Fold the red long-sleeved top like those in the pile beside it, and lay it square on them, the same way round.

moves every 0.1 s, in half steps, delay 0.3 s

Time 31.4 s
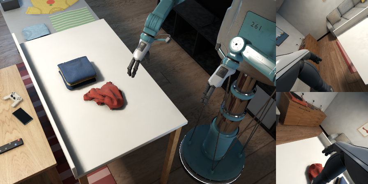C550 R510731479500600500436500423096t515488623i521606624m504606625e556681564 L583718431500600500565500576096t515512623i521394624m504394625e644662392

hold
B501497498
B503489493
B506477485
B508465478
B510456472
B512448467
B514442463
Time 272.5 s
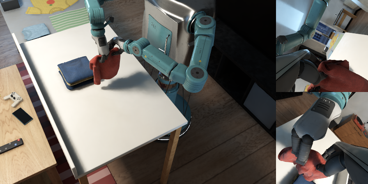C550 R461736503475592529539537416004t516540623i519559625m504558624e448697577 L474737511450586509551537422004t514459622i519440625m505441625e567711445

hold
hold
hold
hold
hold
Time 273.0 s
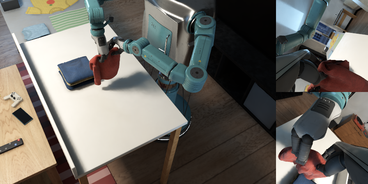C550 R460736504475592529539538416004t516540623i519559625m504558624e448697577 L474736511450586509551537422004t514459622i519440625m505441625e567711445

hold
hold
hold
hold
hold
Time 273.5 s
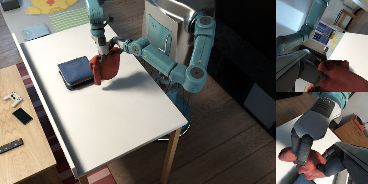C550 R461736504475592529539538416004t516540623i519559625m504558624e448697577 L474737511450586509551537422004t514459622i519440625m505441625e567711445

hold
hold
hold
hold
hold
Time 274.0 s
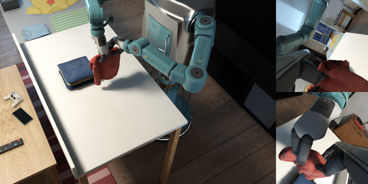C550 R461736504475592529539538416004t516540623i519559625m504558624e448697577 L474737511450586509551537422004t514459622i519440625m505441625e567711445

hold
hold
hold
hold
hold
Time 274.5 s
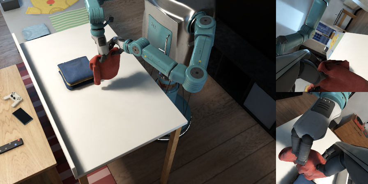C550 R461736504475592529539538416004t516540623i519559625m504558624e448697577 L474737511450586509551537422004t514459622i519440625m505441625e567711445

hold
hold
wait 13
R500492500 L500494500
R500486500 L500486500
R498482501 L498482501
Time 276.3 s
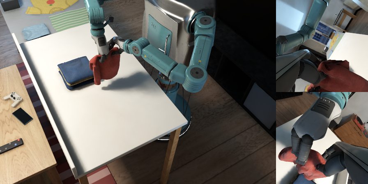C550 R461736504475592529539538416004t516540623i519559625m504558624e448697577 L474737511450586509551537422004t514459622i519440625m505441625e567711445

R498480501 L498482501
R496480501 L496482501500498500500
R495480503 L493480502
R493480504e500482500 L493480504
R491480504 L491480504
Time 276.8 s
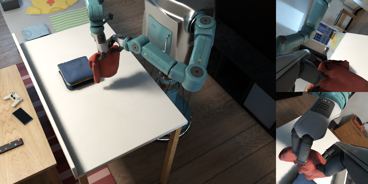C550 R460732504475592529539538416004t516540623i519559625m504558624e449695577 L474733511450586508551537422004t514459622i519440625m505441625e566710445

R489482503 L491482504
R488484505500498500500 L488484505501498502500
R486486507 L486488507
R485488508 L486490507
R481490509 L481492509
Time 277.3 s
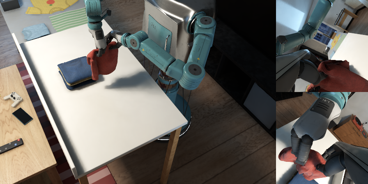C550 R458728505475592529540538416004t516540623i519559625m504558624e449692577 L472728512450586508551537423004t514459622i519440625m505441625e563708445

R476492512499498502500 L476494512
R469494516 L469494516498498501500
R464494519 L464494519
R458494524499498502500 L458496524499498502500
R454494525 L453496527499498502500e456492523
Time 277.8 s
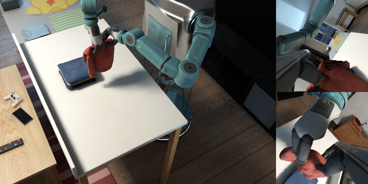C550 R453725507474592529541538417004t516540623i519559625m504558624e448691579 L466725515449586508552538423004t514459622i519440625m505441625e558707447

R449496528 L449496528499498502500e450490530
R449496528499498502500 L449496530499498502500e452492531
R450498530 L449498530499498502500
R450496530499498502500 L450498530499496502500
R455496529 L455498529
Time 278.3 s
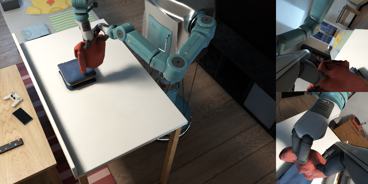C550 R440723514472592528541538417004t516540623i519559625m504558624e445691585 L454724521448585506552537424004t514459622i519440625m505441625e546705453

R459498528499498502500 L460498526499498502500
R464500526 L464498526
R467500524 L467500524499498502500
R469500523 L467502524
R469502523499498502500 L469502523499498502500
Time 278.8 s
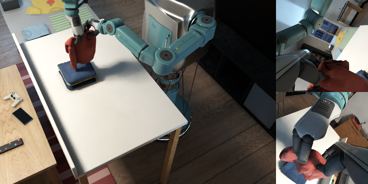C550 R429723521471592527542537417004t516540623i519559625m504558624e443691592 L443724528447585505554537424004t514459622i519440625m505441625e535704462

R471504523 L471502523
R471504521e497496518 L471502521499500502500
R473502522499500502500 L473502522
R476502520 L476504520499498502500
R478504519 L476504518499498502500
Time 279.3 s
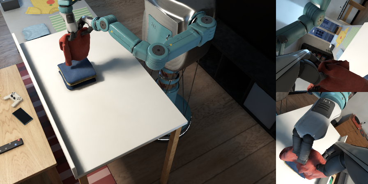C550 R420723527470592526543537418004t516540623i519559625m504558624e441692596 L433724535446584504554538425004t514459622i519440625m505441625e527704470

R478504519 L478504519
R481504518499498502500 L481504518499498502500
R481504518 L481504516
R483504516 L483504516e489488518
R486504515 L484506514e489486518
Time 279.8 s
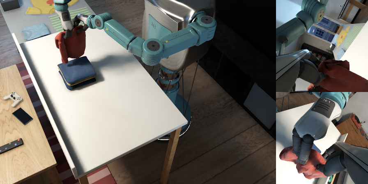C550 R413724533469591526543538418004t516540623i519559625m504558624e440692600 L427725540445584503554538425004t514459622i519440625m505441625e522704477

R486504513 L486504513499500502500e492486514
R489504511499500502500 L489502511e492488514
R494502507
hold
R500500500 L500500500
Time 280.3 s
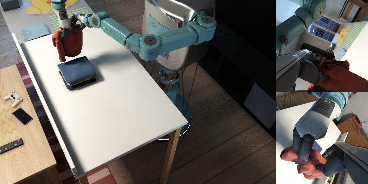C550 R409725536468591525543537418004t516540623i519559625m504558624e440693603 L422727544444583502554538425004t514459622i519440625m505441625e519702482

hold
hold
hold
hold
hold
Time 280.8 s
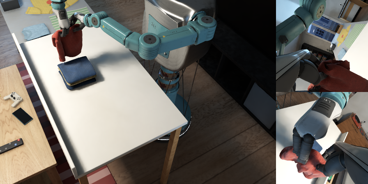C550 R408726537467591525543538418004t516540623i519559625m504558624e440693604 L422727545444583502554538425004t514459622i519440625m505441625e519701483

hold
hold
hold
hold
hold
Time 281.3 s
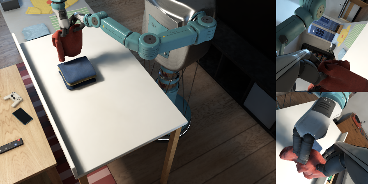C550 R408726537467591525543538418004t516540623i519559625m504558624e440693604 L422727545444583502554538425004t514459622i519440625m505441625e519701483

hold
hold
hold
hold
hold
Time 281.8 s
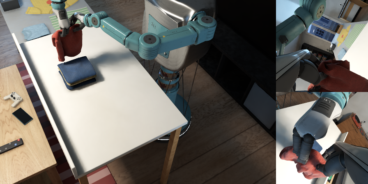C550 R408726537467591525543538418004t516540623i519559625m504558624e440693604 L422727545444583502554538425004t514459622i519440625m505441625e519701483

hold
hold
hold
hold
hold
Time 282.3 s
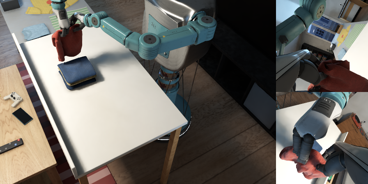C550 R408726537467591525543538418004t516540623i519559625m504558624e440693604 L422727545444583502554538425004t514459622i519440625m505441625e519701483

hold
hold
hold
hold
hold
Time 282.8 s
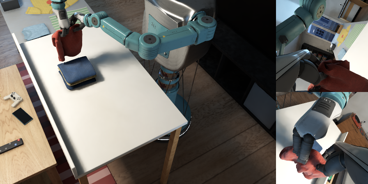C550 R408726537467591525543538418004t516540623i519559625m504558624e440693604 L422727545444583502554538425004t514459622i519440625m505441625e519701483

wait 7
R499504502 L499504502
R499510504499498502500 L497510503
R497514503 L497514503
R497514503499498504500 L499514504498498499500
R499514502497498503500 L499516502
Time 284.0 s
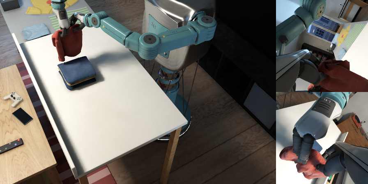C550 R408726537467591525543538418004t516540623i519559625m504558624e440693604 L422727545444583502554538425004t514459622i519440625m505441625e519701483

R499516502497498503500 L499518502499500502500
R500518500 L499518502499500502500
R501518498499498502500 L500518500
R503520497 L502520499
R505520495 L503520495
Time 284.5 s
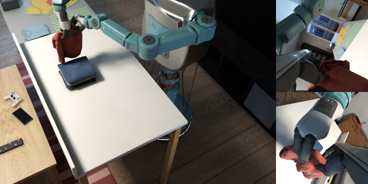C550 R408730538464591523543537418004t516540623i519559625m504558624e439696607 L421731546444583501554538425004t514459622i519440625m505441625e518703484

R505518491 L505520491
R505518489 L507520489
R507518489 L507518488
R507516489 L507516488
R507514488 L507514488
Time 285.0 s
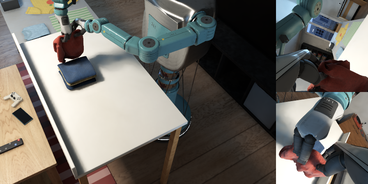C550 R409735537463590522544538418004t516540623i519559625m504558624e439698607 L422736545444583501554538425004t514459622i519440625m505441625e519707483

R507512488 L507514488
R507512488 L507512488
R507512488 L507510488
R507510488 L507508488
R507508489 L506508487
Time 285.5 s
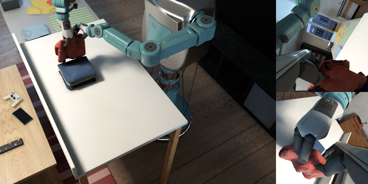C550 R410739534463590522544538418004t516540623i519559625m504558624e439700605 L424741542444583501554537425004t514459622i519440625m505441625e521709480

R507506489 L505506489
R505506491 L505504491
R503502495 L503502495
R501500498
L500500500
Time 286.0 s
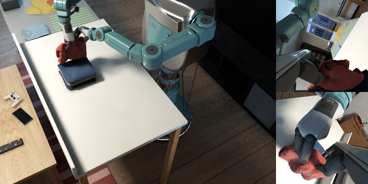C550 R412742530463590522544538418004t516540623i519559625m504558624e440702603 L426743538444583501554538425004t514459622i519440625m505441625e523711477

hold
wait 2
R503502495 L503502495
R507504489501500502500 L507504489501498502500
R508508486503502503500 L509506484503498503500
R509508484504502501500e502492484 L511506482503500503500
